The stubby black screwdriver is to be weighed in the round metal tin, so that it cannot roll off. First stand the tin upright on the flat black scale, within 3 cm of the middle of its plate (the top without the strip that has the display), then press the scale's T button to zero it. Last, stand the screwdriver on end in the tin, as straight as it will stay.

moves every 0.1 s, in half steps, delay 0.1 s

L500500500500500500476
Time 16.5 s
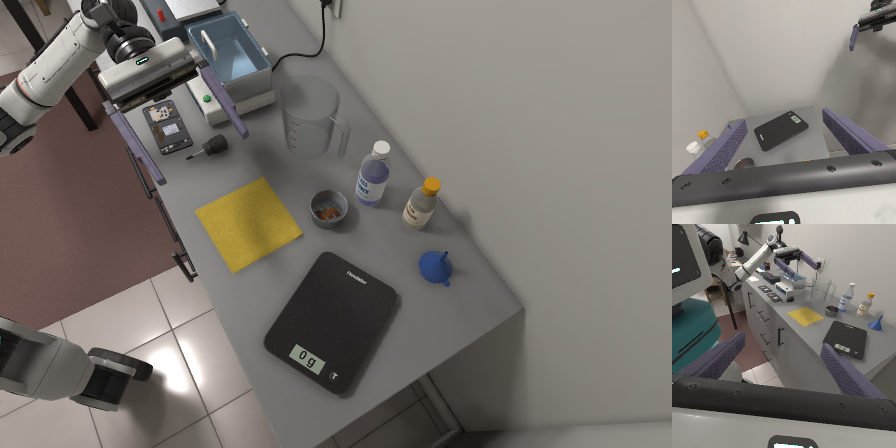C563 R442634228500541591599510495128e387652142 L465635343558527423419511442128e368660372

L510508502501494503500
L524520506503486508500
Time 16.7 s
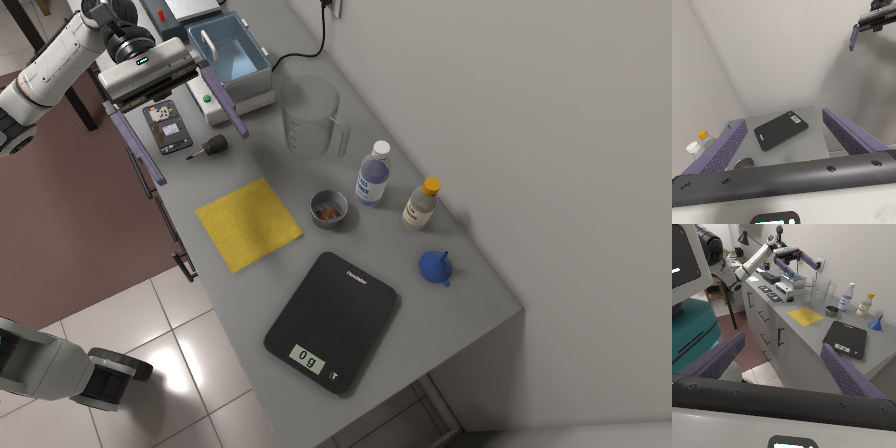C563 R442634228500541591599510495128e387652142 L466636343559528425420511441128e368660372

L535532511503480512500
L545540513504474515500
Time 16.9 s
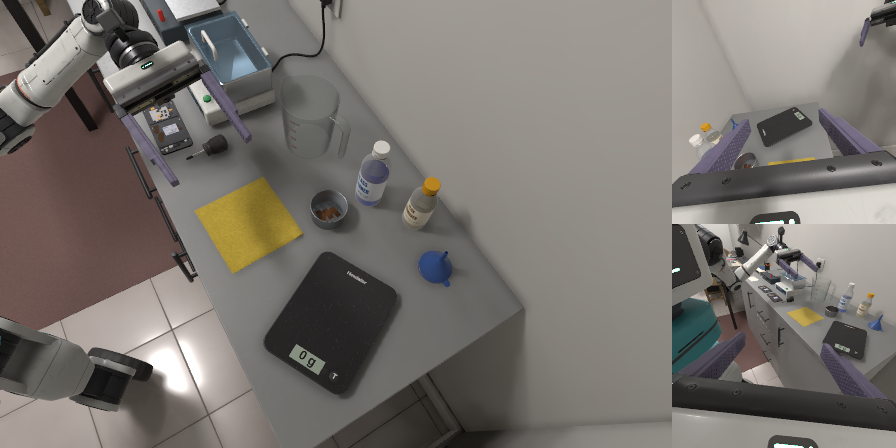C563 R442634228500541591599510495128e387652142 L469639345563532430424508435104e367659372

L550546515506470516500
L552548516506468518500
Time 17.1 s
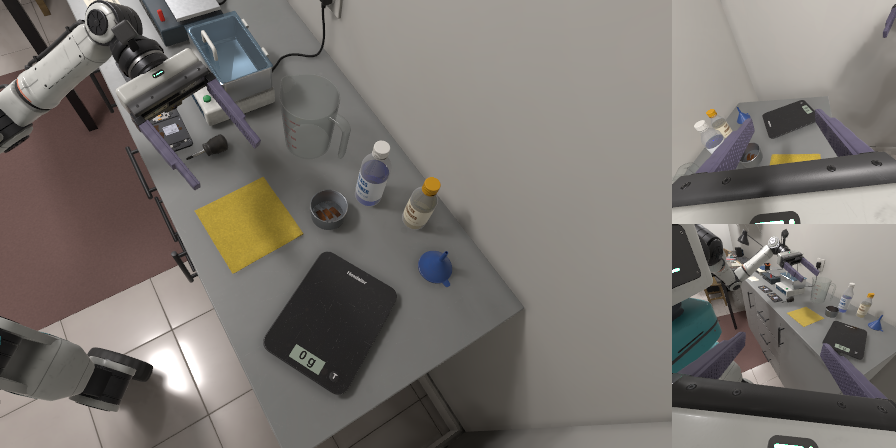C563 R442634228500541591599510495128e387652142 L475644346569538438432504427104e367659373

L552546516506466518500
L551546518507466518500
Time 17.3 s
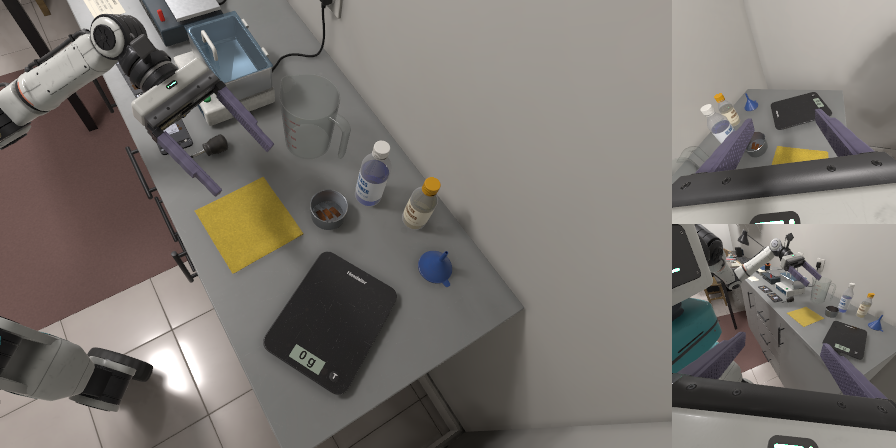C563 R442634228500541591599510495128e387652142 L481649348573544448441501419104e367657374

L549548517507468518500
L549548517506468516500
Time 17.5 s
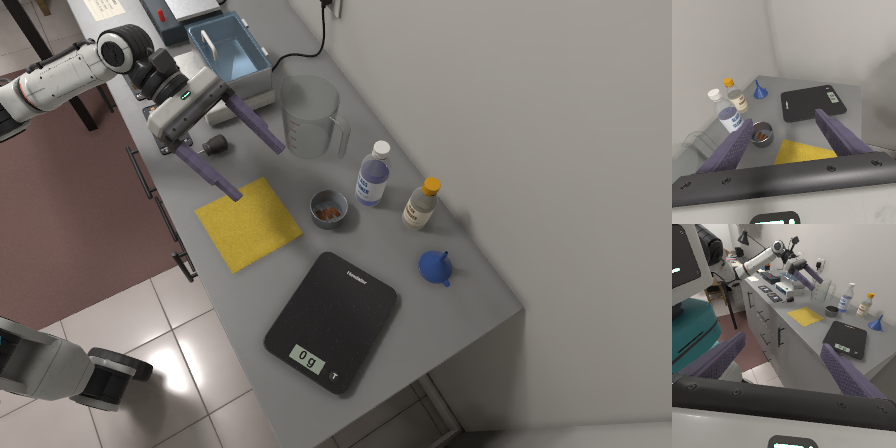C563 R442634228500541591599510495128e387652142 L487655350576550458452500412104e368654376

L541540516505474513500
L528528510504480511500
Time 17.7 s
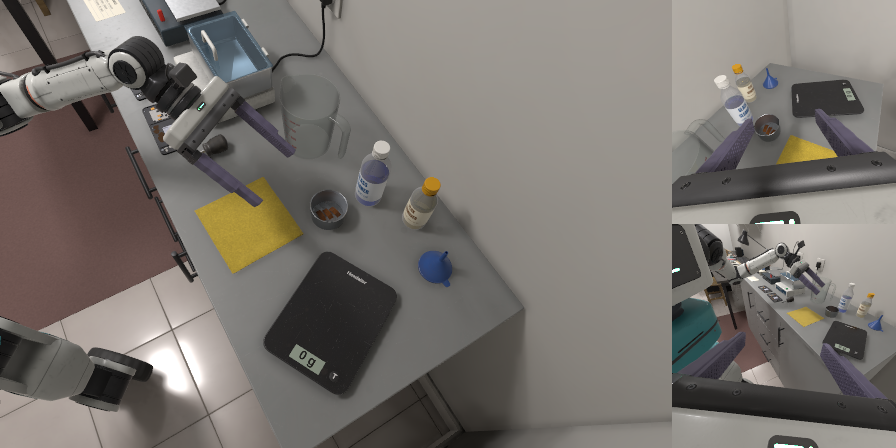C563 R442634228500541591599510495128e387652142 L492660352577556469463499407104e371652378

L520522509502484510500
L519520512503486508500e529528484
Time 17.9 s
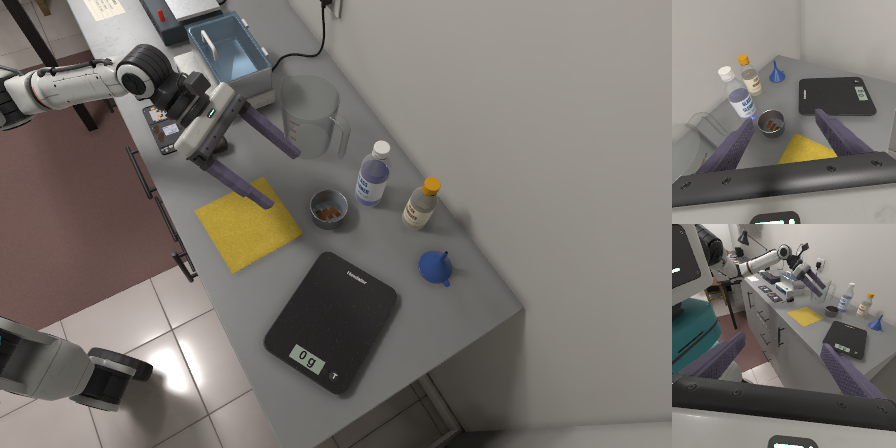C563 R442634228500541591599510495128e387652142 L494662352576558472467499406104e373650379

L521520511503486508500e555582443
L527526507502482510500e578602414
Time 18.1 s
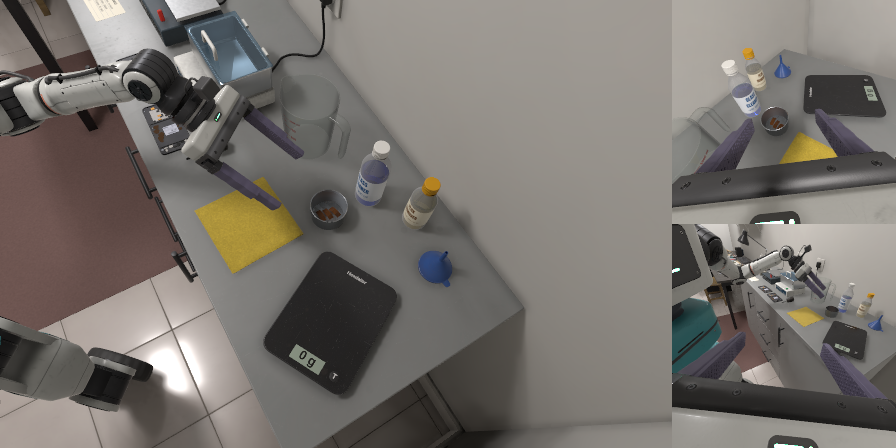C563 R442634228500542591599510495128e387651142 L497665354576561479474499403104e379659373

L534532508503478512500e587584409
L532530507503480512500e574554423
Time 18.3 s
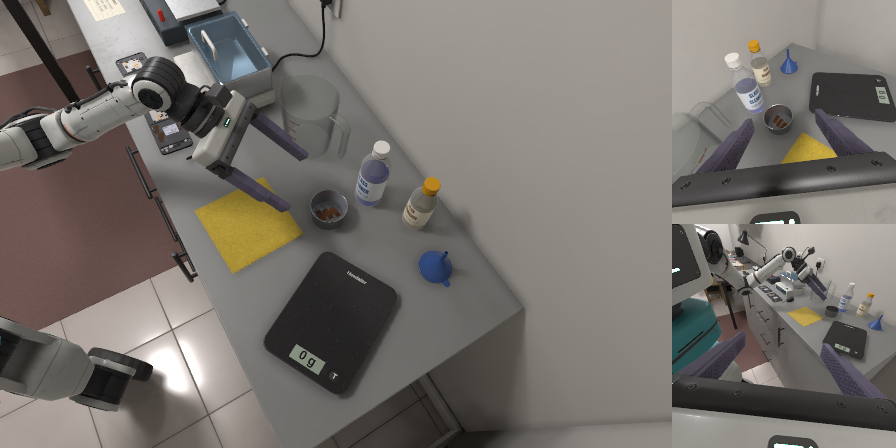C563 R442635228500542591599510495128e387652142 L500668355575564484480499402104e388668363

L525524507504484511500e557530444
L515514506504490506500e531514468
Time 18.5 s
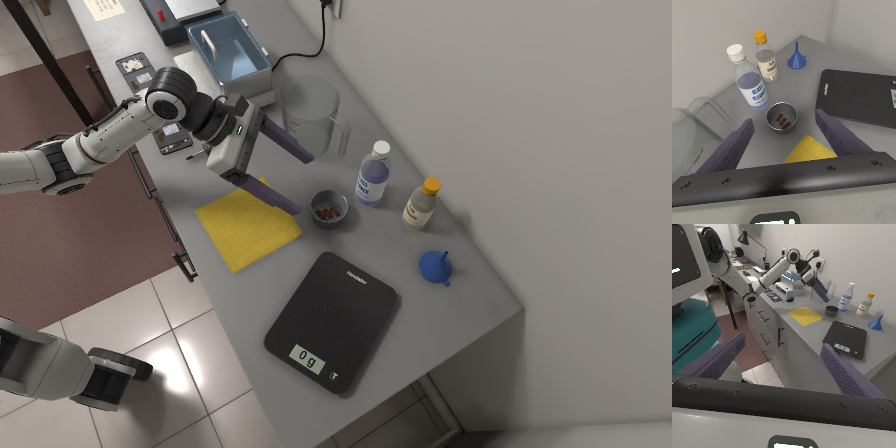C563 R442634228500542591599510495128e387651142 L503671355573568489486499401104e395672357

hold
hold
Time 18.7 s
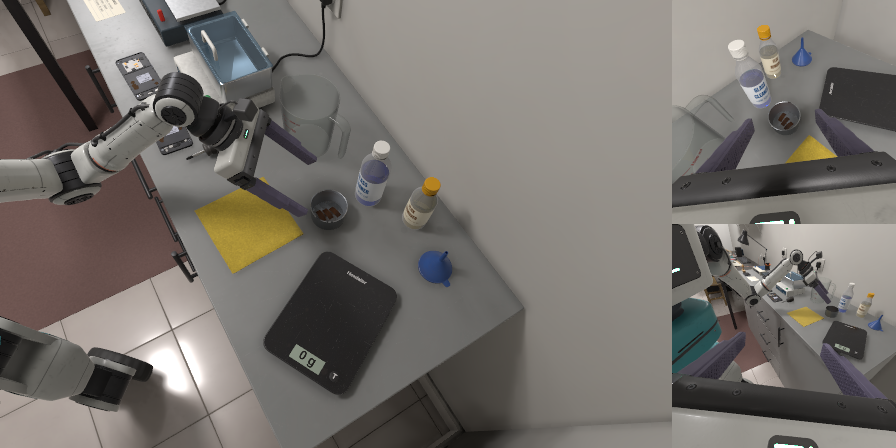C563 R442634228500541591599510495128e387651142 L503671356572568491488500401104e396672355

hold
L513522499e509516473
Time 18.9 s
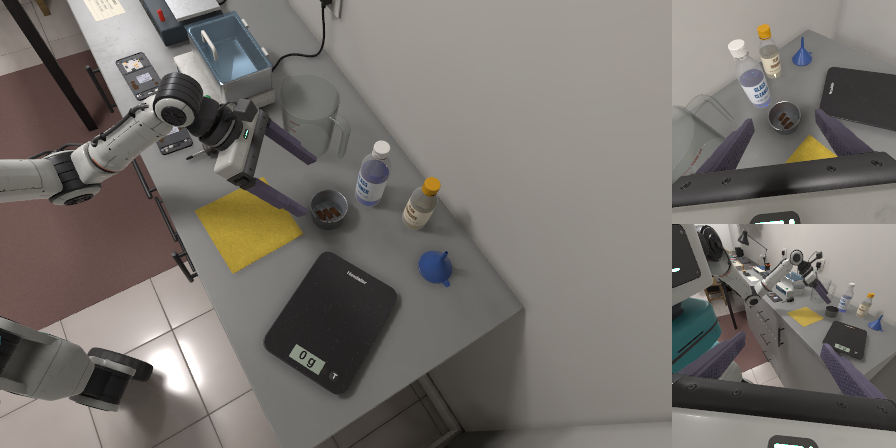C563 R442634228500541591599510495128e387651142 L504672356573568491488500401104e396672355

L529544499e522528444
L538558497e527528433
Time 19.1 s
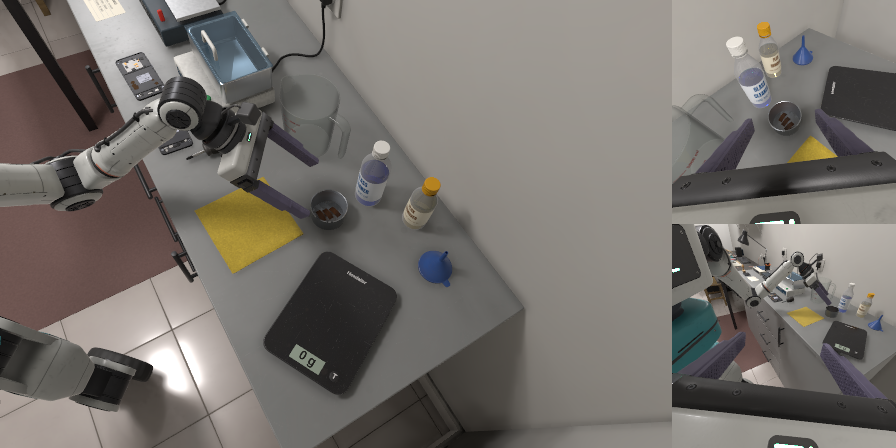C563 R442634228500541591599510495128e387652142 L506676356572568491488500401104e399675349

L540560498e527524433
L536556498e525518441
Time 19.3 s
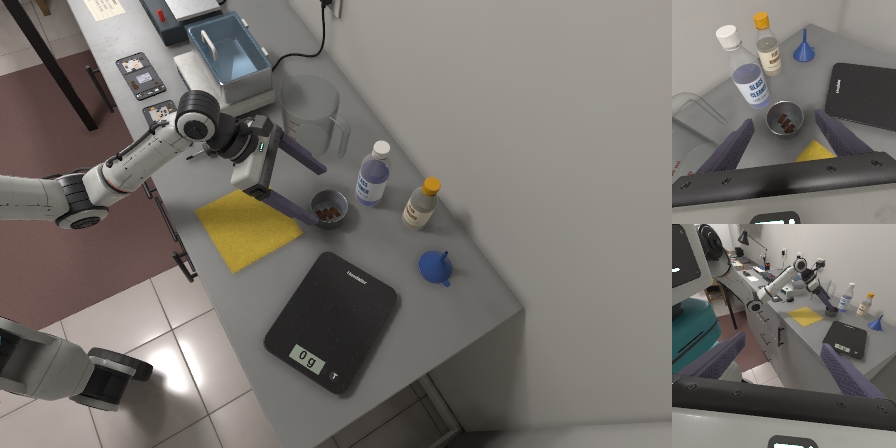C563 R442634228500542591599510495128e387651142 L511683355572568491488500401104e402678342

L531548498e520512452
L524538499
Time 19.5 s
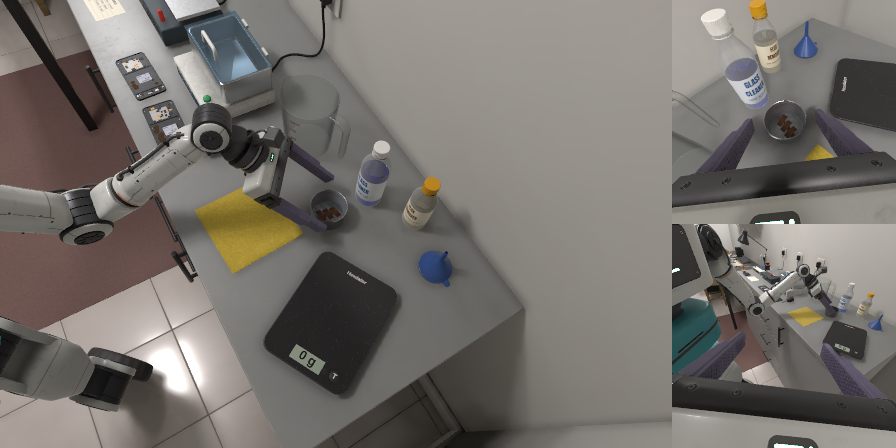C563 R442634228500541591599510495128e387652142 L514689355572568491488500401104e405679337

L518526499500498500500
L509514499
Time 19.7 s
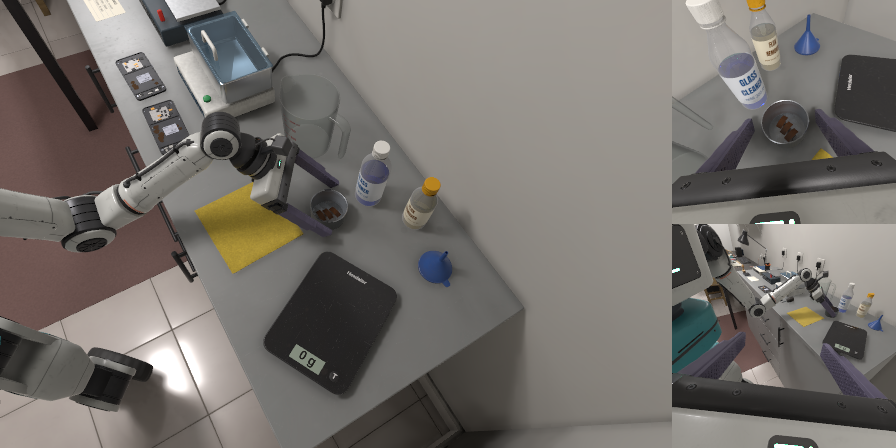C563 R442634228500541591599510495128e387652142 L517692355572568491488500401104e406679335

hold
hold
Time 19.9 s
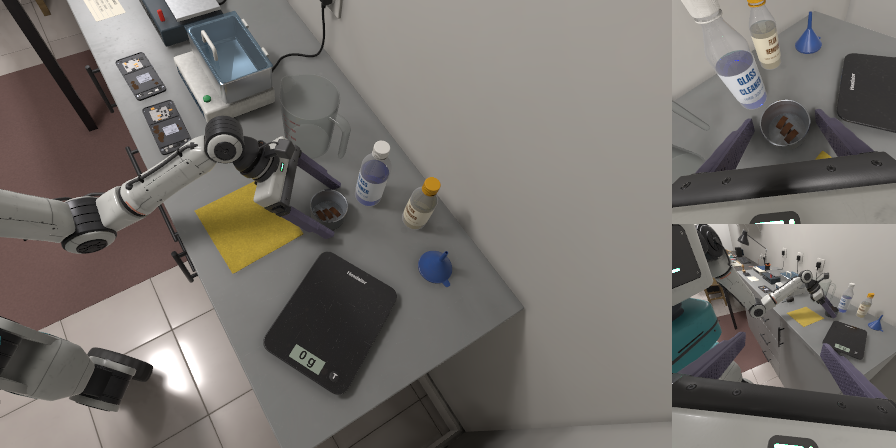C563 R442634228500541591599510495128e387652142 L517692355572568491488500401104e406679335

L500500500501500498463
L500500500
L500500500500500500500
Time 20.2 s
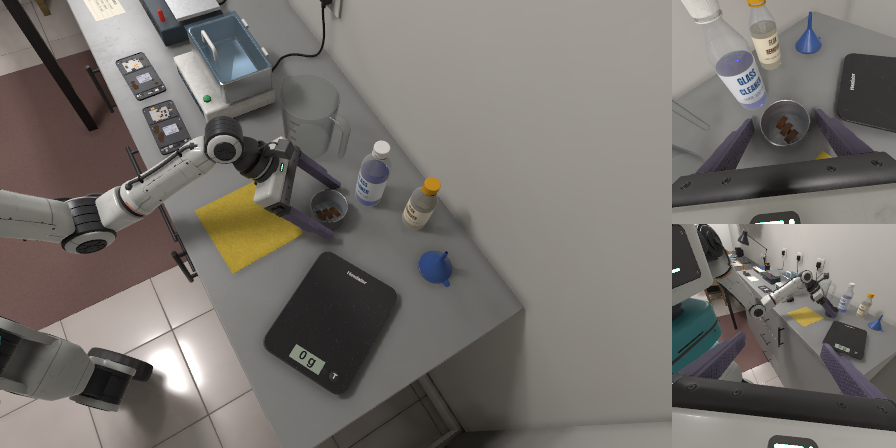C563 R442634228500541591599510495128e387652142 L517692355573568492488500401104e405680335

hold
hold
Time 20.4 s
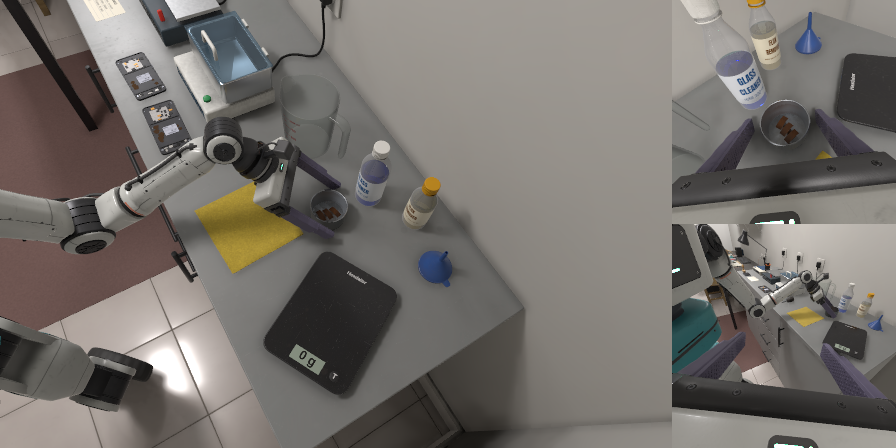C563 R442634228500541591599510495128e387652142 L517692355573568492488500401087e405679335

hold
hold
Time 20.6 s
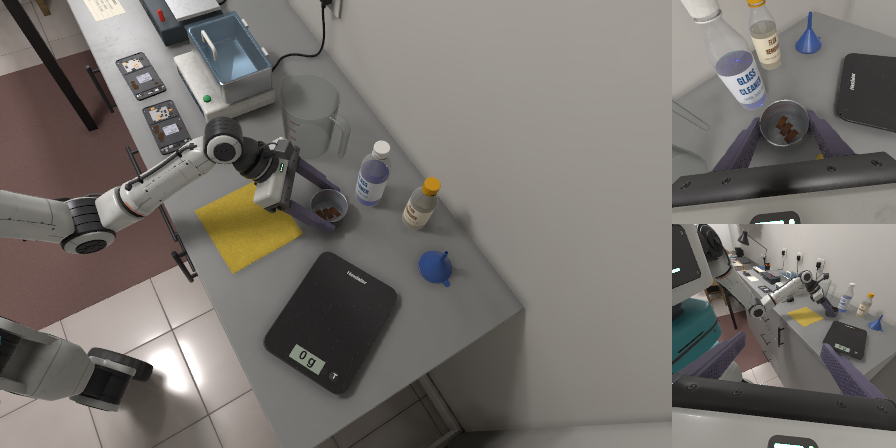C563 R442634228500541591599510495128e387652142 L517692355573568492488500401073e405679335

hold
L500496500
L499480491
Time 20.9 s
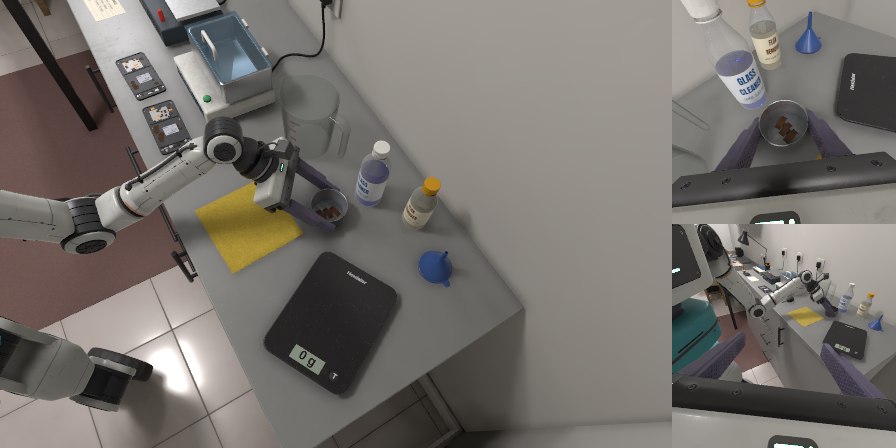C563 R442634228500541591599510495128e387652142 L517692355573568492488500401073e405679335

L502462481500502500500e520496485
L503452462500506500500e532494470
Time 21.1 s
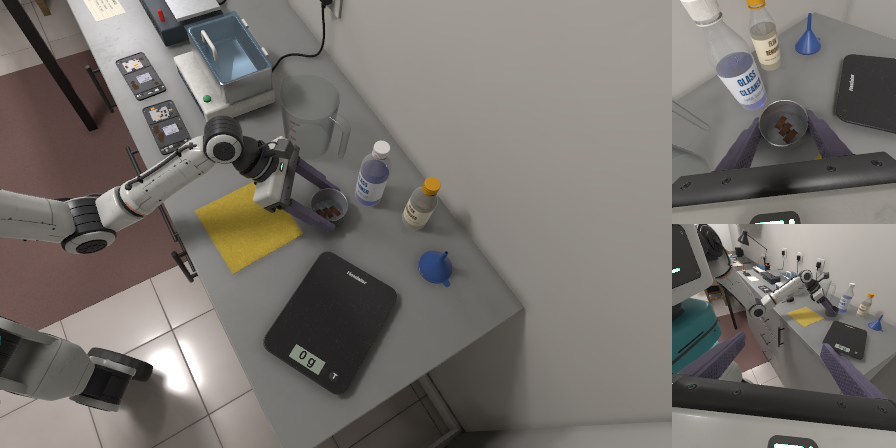C563 R442634228500541591599510495128e387652142 L517689354573568491488500401073e407679334

L505452443500512500500
L507464423500520500500
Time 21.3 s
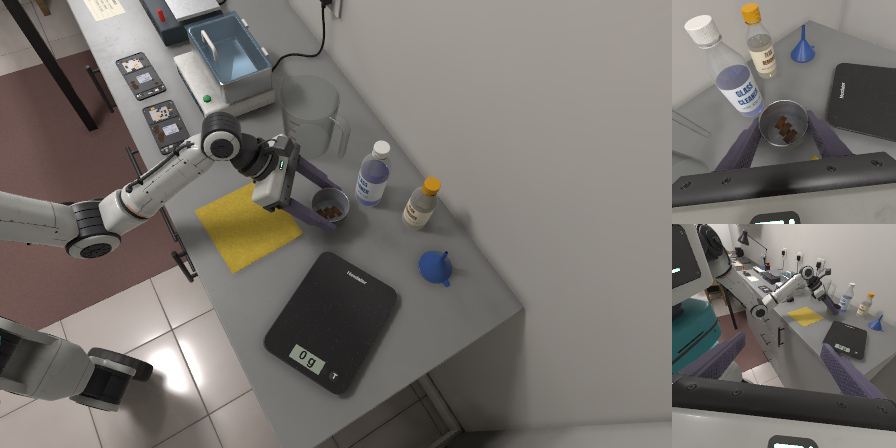C563 R442634228500541591599510495128e387652142 L517684349573568489485500401073e411678331

L507480407500524500500
L508492401500528500500
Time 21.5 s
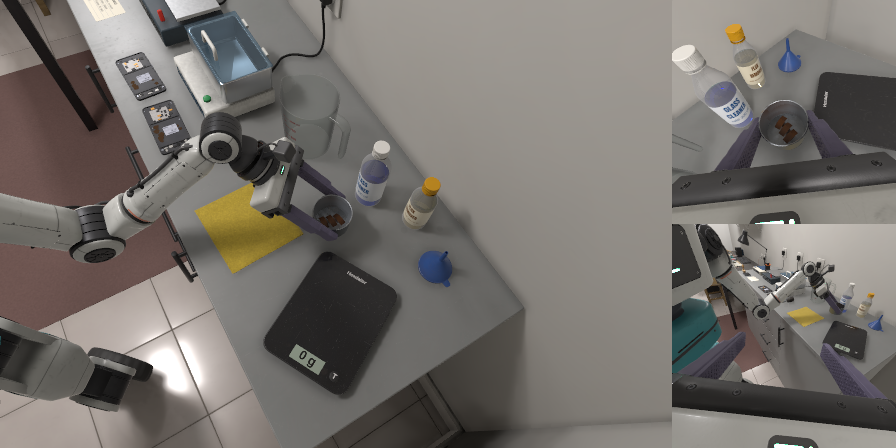C563 R442634228500541591599510495128e387652142 L518681340571568483477500403073e413678329

L508498401499530502500
L507502403499528502500
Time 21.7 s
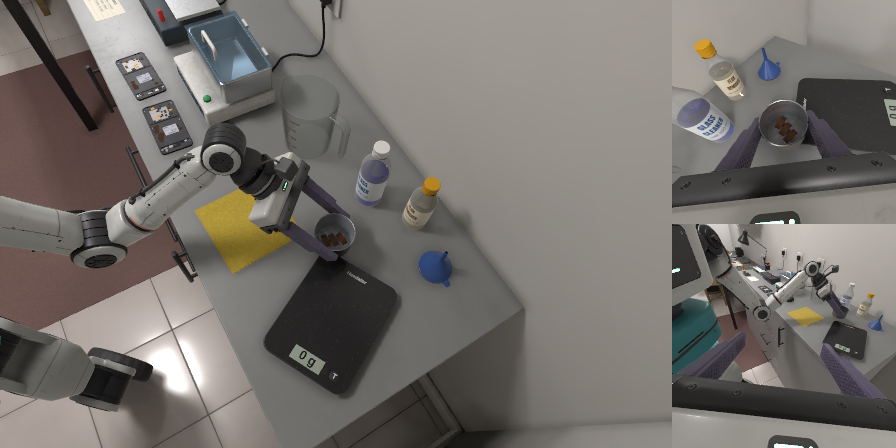C563 R442634228500541591599510495128e387652142 L519680328569568476466501406073e415677326

L506506409500526500500e507498483
L504512424498522499500
